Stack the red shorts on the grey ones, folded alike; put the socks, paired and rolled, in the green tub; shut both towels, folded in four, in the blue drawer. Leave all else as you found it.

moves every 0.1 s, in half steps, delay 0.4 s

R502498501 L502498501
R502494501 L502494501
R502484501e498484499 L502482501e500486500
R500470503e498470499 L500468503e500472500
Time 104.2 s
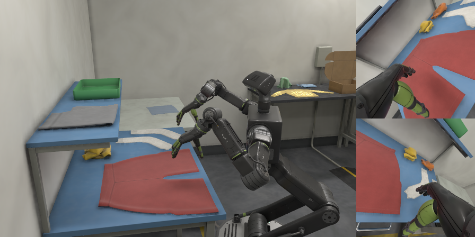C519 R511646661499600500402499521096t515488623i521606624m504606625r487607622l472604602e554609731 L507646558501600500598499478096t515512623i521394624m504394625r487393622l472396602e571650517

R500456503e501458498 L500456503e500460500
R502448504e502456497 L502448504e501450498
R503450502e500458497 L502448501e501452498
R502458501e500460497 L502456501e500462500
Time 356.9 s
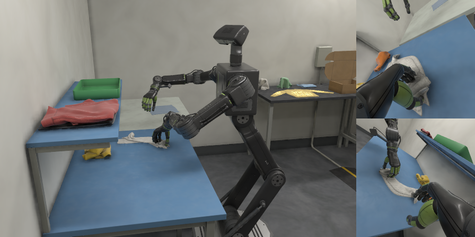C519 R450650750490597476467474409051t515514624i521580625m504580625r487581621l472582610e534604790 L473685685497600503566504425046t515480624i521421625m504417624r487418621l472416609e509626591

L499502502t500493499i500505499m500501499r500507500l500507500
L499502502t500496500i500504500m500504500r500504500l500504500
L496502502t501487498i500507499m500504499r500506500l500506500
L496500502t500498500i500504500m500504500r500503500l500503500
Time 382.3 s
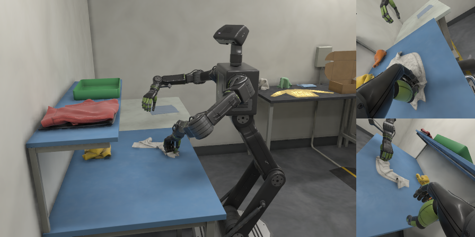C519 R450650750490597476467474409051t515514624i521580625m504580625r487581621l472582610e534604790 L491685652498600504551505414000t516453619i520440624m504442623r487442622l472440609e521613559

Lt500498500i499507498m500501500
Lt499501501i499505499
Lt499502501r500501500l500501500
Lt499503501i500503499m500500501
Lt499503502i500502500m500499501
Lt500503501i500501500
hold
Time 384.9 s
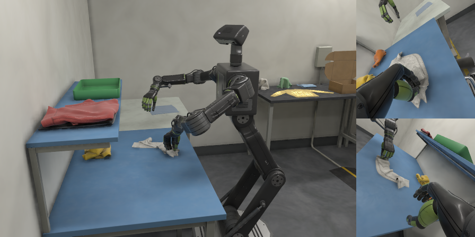C519 R450650750490597476467474409051t515514624i521580625m504580625r487581621l472582610e534604790 L491680653501600498551497414000t516457622i522443625m504445624r487447622l473446609e517609561

L502494501497500498500
hold
hold
hold
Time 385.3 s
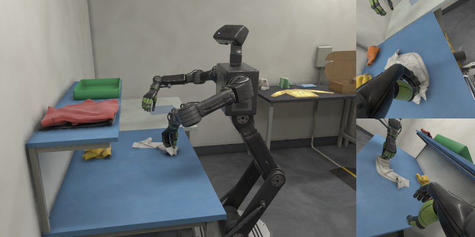C519 R450650750490597476467474409051t515514624i521580625m504580625r487581621l472582610e534604790 L490678654509599485550483415000t516457622i522443625m504445624r487448622l472446609e509603569

L496492505489498495500
L492484511481498489500
L490482517478498486500
L490486517476498485500
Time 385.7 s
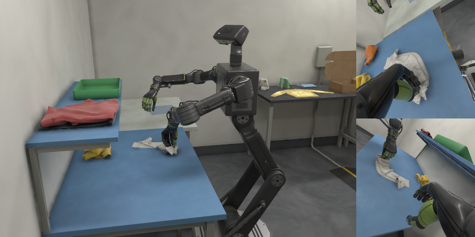C519 R450650750490597476467474409051t515514624i521580625m504580625r487581621l472582610e534604790 L490677655511598482550479416000t516457622i522443625m504445624r487448622l472447609e508602570

L487490518476498485500
L486492519478496486500
L486496519478496486500
L484500523478496486500
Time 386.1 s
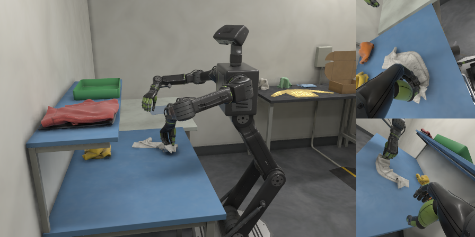C519 R450650750490597476467474409051t515514624i521580625m504580625r487581621l472582610e534604790 L488674657518594471549466420000t516457622i522443625m504445624r487448622l472447609e503599578

L481502526479496488500
L481504530481496486500
L479504529481494486500
L480506528481494489500
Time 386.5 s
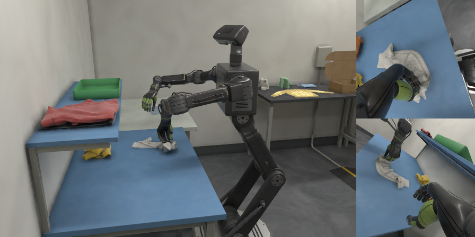C519 R450650750490597476467474409051t515514624i521580625m504580625r487581621l472582610e535604790 L485673661529585456546447429000t516456622i522443625m504445624r487448622l472447609e498597593

L480510525484494491500e510530579
L481512523489494492500e516540571
L483518520490494493500e520536571
R502496497 L484520518492496494500e525530572
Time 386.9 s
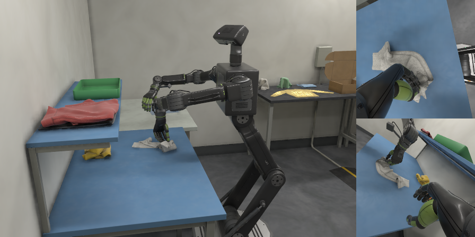C519 R450650750490597476467474409051t515514624i521580625m504580625r487581621l472582610e535604790 L480673667539573444542432440000t516456622i522443625m504445624r487448622l472447609e496598610

L493512510495498496500i499508497e517520552
L502504501
hold
hold
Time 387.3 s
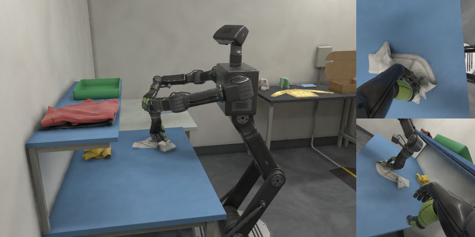C519 R450650750490597476467474409051t515514624i521580625m504580625r487581621l472582610e535604790 L476676672547564439539423449000t516456622i522444625m504445624r487448622l472447609e499605626

hold
hold
L501498498
L499500504t501491497i499507498r500499500l500499500
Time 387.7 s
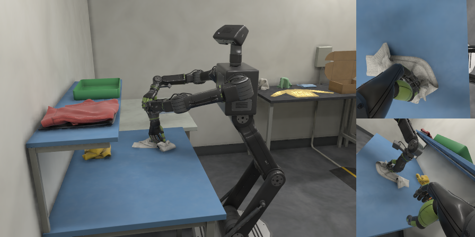C519 R450650750490597476467474409051t515514624i521580625m504580625r487581621l472582610e535604790 L475678674549562438538421452000t515456622i521444625m504445624r487448622l472447609e501608631

L498504506502500501500t500499499i499503499m500499500r500496500l500495500
L499502504512500511500t500507501i500498500m500496501r500492500l500494500e498518476
L499496502523500519500t500512502i500494500m500493501r500491500l500492500
L498492499530498524500t500514502i500493500m500492501r500492500l500493500
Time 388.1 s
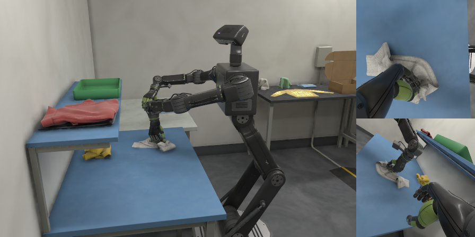C519 R450650750490597476467474409051t515514624i521580625m504580625r487581621l472582610e535604790 L475678674549562438538421452000t515456622i521444625m504445624r487448622l472447609e501608631

L500492500530498524500t500510501i500493500r500494500l500493500
L499494502530500524500i500495500m500495500r500495500l500494500
L499496504528500523500t500504500i500495501m500495500r500494500l500493500
L500496503528500523500t500504500
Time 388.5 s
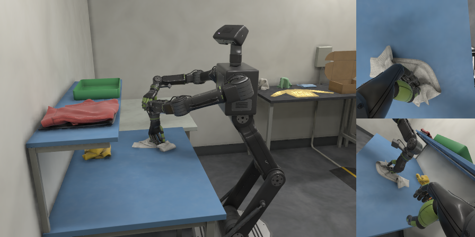C519 R450650750490597476467474409051t515514624i521580625m504580625r487581621l472582610e535604790 L474679676544570444544429445005t515462623i521442625m504442625r487441622l472441609e501610625

L500496503529500521500t500506500i500495500m500495500r500494500l500494500
L499498502528500520500m500496500
L499500502522500518500t500504500i500496500m500495500r500496500l500496500
L498500503517500514500t500504500i500496500m500496500r500496500l500496500
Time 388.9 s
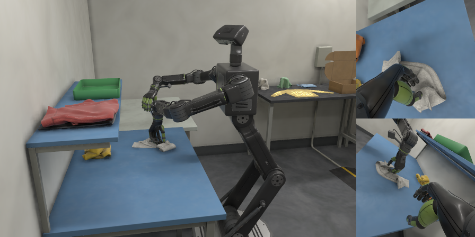C519 R450650750490597476467474409051t515514624i521580625m504580625r487581621l472582610e535604790 L472679677530588462555452432022t515472624i521434625m504435625r487434622l472432609e500612609

L498502503516500512500m500497500
L497502500513500509500i500498500
L500500500511500508500
hold
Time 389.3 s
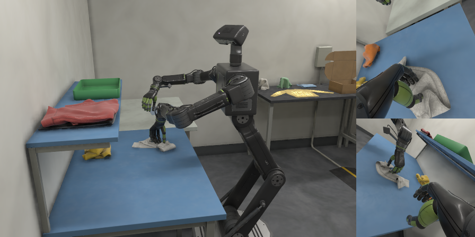C519 R450650750490597476467474409051t515514624i521580625m504580625r487581621l472582610e535604790 L471679679515597480560475424033t515477624i521429625m504429625r487428622l472427609e502615597

hold
L501498498
hold
hold
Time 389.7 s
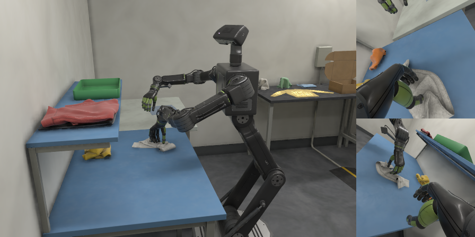C519 R450650750490597476467474409051t515514624i521580625m504580625r487581621l472582610e534604790 L470680680508599490562488422039t515480624i521426625m504426625r487425622l472424609e505618593

L499486502500500503500t500503500i500497500m500497500r500497500l500497500
L496476505500498503500t500506500i500494500m500494500r500495500l500494500
L498472503
L500472503502498501500t500505500i500495500m500496500r500496500l500496500
L503472500505498504500t500504500i500496500m500496500r500496500l500496500
L504474495508498506500t500505500i500495500m500495500r500495500l500495500
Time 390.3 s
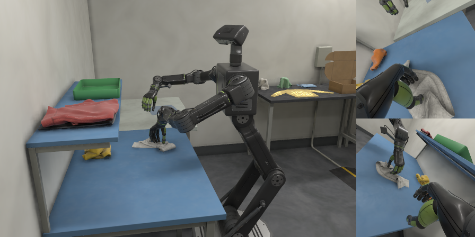C519 R450650750490597476467474409051t515514624i521580625m504580625r487581621l472582610e534604790 L470679680507599491562489422040t515481624i521426625m504426625r487425622l472423609e505618593

L506474492511498508500t500505500i500496500m500495500r500495500l501497500
L508474489512498511500t500505500i500496500m500495500r500495500l501497500
L512474487513498512500t500505500i500496500m500496500r501495500l500496499
L512476487513498509500
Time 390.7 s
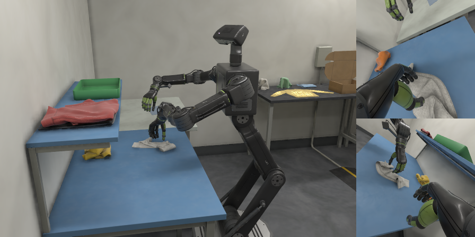C519 R450650750490597476467474409051t515514624i521580625m504580625r487581621l472582610e534604790 L469673681505600493563491423052t515487624i521419625m504420625r487419622l472417609e504617592

L509484491508500506500
hold
L503498500500500500500l501501501
hold
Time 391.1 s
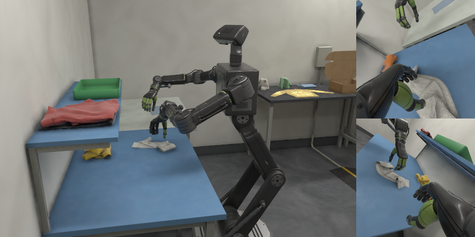C519 R450650750490597476467474409051t515514624i521580625m504580625r487581621l472582610e534604790 L470668680498600502565503424064t515493624i521414625m504413625r487413622l473411609e507618585

L504498495t501498500r500501500l500501501
L517500483502500501500t501499500i500501500m500501500
L529500469505500504500i500501500r500502500l500502500
L534502463505500504500t500492500i500504500m500503500
